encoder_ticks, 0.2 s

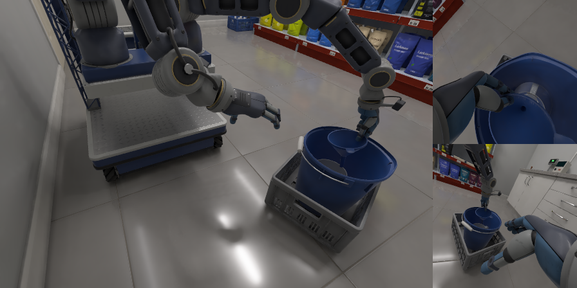R joints -5 48 9 104 -91 -45 67, 678 134 466, -23 45 -86, 59 77 24, 81, tips 13 -11 103, 18 89 104, 3 89 106, -11 90 102. L joints 35 78 -10 49 9 40 54, 740 557 307, 18 -43 -89, 2 -90 44, 0, tips 11 -34 103, 20 -40 105, 8 -46 105, -9 -36 47. Torso joints 103. Camera 1003 -139 735, -67 36 -65, 45 89 3
1988,2592,2145,3229,1014,1532,2807,81,13,-11,103,18,89,104,3,89,106,-11,90,102,2449,2941,1929,2603,2148,2500,2664,0,11,-34,103,20,-40,105,8,-46,105,-9,-36,47,103

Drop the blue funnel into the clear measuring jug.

1988,2592,2145,3228,1013,1531,2807,81,13,-10,104,18,89,105,3,89,106,-11,90,103,2454,3032,1928,2519,2151,2490,2672,0,17,-60,89,15,-26,97,4,-33,98,-9,-36,46,103
